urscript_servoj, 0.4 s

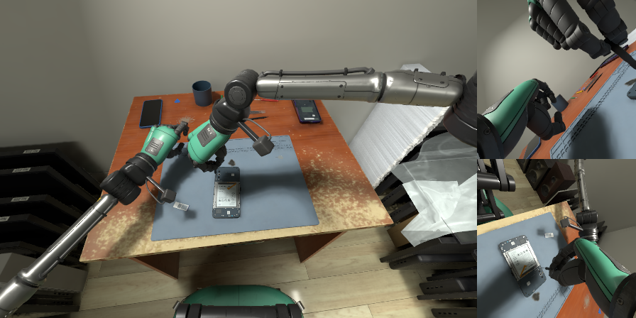R joints 98 23 -100 98 101 -54 -52, 437 63 851, 24 -7 -97, -44 88 -18, 0, tips 15 36 125, 21 47 122, 4 52 123, -9 33 67, -19 34 62. L joints 4 39 -20 109 -20 -3 45, 555 162 822, 74 -24 -63, -53 37 -76, 11, tips 17 -29 106, 18 -65 108, 7 -44 74, -10 -40 66, -21 -39 60. Torso joints 218. Base. Head 0 44. Camera 148 0 1259, 60 0 -80, 0 -100 0
servoj([1.7067, 0.4098, -1.7519, 1.7049, 1.7684, -0.9369, -0.9093]) # right
rq_move(255) # right
set_thumb([0.015, 0.036, 0.125]) # right
set_index([0.021, 0.047, 0.122]) # right
set_middle([0.004, 0.052, 0.123]) # right
set_ring([-0.009, 0.033, 0.067]) # right
set_little([-0.019, 0.034, 0.062]) # right
servoj([0.0725, 0.6739, -0.3435, 1.9089, -0.3426, -0.0564, 0.7913]) # left
rq_move(227) # left
set_thumb([0.017, -0.029, 0.106]) # left
set_index([0.018, -0.065, 0.108]) # left
set_middle([0.007, -0.044, 0.074]) # left
set_ring([-0.010, -0.040, 0.066]) # left
set_little([-0.021, -0.039, 0.060]) # left
set_torso([0.218])
set_base([0.000, 0.000, 0.0000])
set_head([0.0025, 0.7664])

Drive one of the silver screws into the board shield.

servoj([1.6276, 0.2593, -1.6527, 1.4159, 1.9912, -1.3643, -1.8438]) # right
set_thumb([0.015, 0.041, 0.123]) # right
set_index([0.021, 0.046, 0.121]) # right
set_middle([0.004, 0.050, 0.122]) # right
set_ring([-0.009, 0.032, 0.068]) # right
set_little([-0.019, 0.033, 0.063]) # right
rq_move(225) # left
set_thumb([0.017, -0.028, 0.106]) # left
set_base([0.000, 0.000, 0.0003])
set_head([0.0038, 0.7662])
